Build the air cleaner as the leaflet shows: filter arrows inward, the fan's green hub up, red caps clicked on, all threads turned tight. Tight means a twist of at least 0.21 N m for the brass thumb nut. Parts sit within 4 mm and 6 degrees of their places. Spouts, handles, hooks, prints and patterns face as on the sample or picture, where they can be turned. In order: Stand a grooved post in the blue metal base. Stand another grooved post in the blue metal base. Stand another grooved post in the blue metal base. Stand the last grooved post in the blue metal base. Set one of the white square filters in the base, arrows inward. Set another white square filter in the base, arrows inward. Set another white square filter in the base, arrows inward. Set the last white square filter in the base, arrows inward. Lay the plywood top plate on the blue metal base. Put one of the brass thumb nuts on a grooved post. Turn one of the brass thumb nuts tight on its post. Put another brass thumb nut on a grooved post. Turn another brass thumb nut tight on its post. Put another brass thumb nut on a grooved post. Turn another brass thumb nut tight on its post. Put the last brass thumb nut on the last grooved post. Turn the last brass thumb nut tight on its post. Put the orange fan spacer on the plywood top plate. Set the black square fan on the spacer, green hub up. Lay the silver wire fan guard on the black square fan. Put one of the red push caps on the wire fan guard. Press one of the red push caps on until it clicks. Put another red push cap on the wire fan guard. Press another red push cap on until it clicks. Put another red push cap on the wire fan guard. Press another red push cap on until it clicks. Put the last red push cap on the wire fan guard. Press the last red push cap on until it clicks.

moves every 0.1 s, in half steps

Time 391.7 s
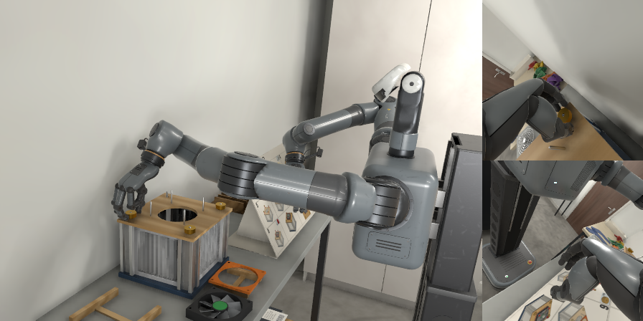C517 R557643594501600500498500400044t517516623i526577624m506577624r487540566e634570645 L434628531500600500562500579035t517479623i526428624m506428624r487460567e504580478

Lt500498500i500502500m500503500
Lt500496500i500504500m500505500
L500500500500502500500i500504500
Lt500497500i500504500m500505500
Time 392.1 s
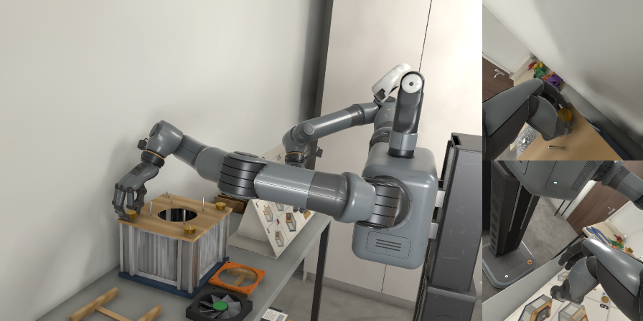C517 R557643594501600500497500400044t517516623i526577624m506577624r487540566e634570645 L434628531500600500562500578027t517476623i525432624m506433625r487460567e504580478

L500500500500502500500t500497500i500504500m500505500
Li500504500m500505500
L500500500500508500500t500502500i500504500m500499500
L503500501500542500500t499500500i500499500m500501499
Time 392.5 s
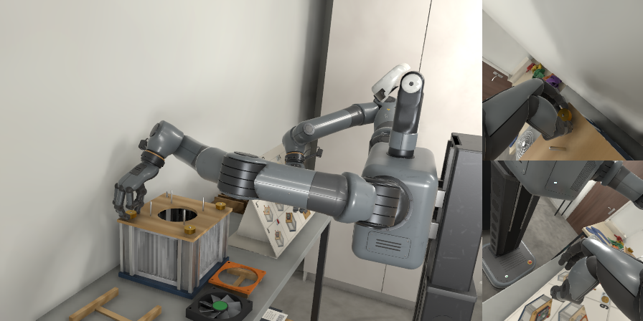C517 R557643594501600500497500400044t517516623i526577624m506577624r487540566e634570645 L434628531500600499568500574025t517476623i525435625m506434625r487460567e504580477

L503500501500576500500t500495499i500501499m500503498r500500499e508488419
L502500499500594500500t500490498i500504499m500507498r500500497
L502500499502600499500t501488498i499507499m500507498
L503498501502600499500r500500497e522498416
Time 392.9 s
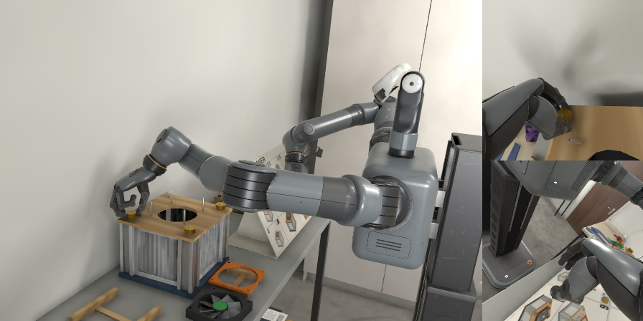C517 R557643594501600500498500400044t517516623i526577624m506577624r487540566e634570645 L434628531501600499599499512022t517473623i525434625m506436624r487460564e507579459

L503498501500600500500m500506498r500500497
L502500499500600500500i500506498r500500497
L502500499502598499500r500500497
L502500499502594499500r500500497e508502483
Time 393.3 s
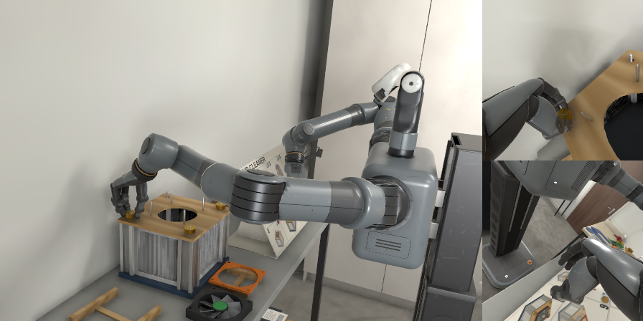C517 R557643594501600500497500400044t517516623i526577624m506577624r487540566e634569645 L434629531501600499581499442022t517473623i525434625m506435625r487460560e511579447

L499500498502590499500
L499498498500588500500r500499497
L500498500501590502500e477538540
L499500498500592500500
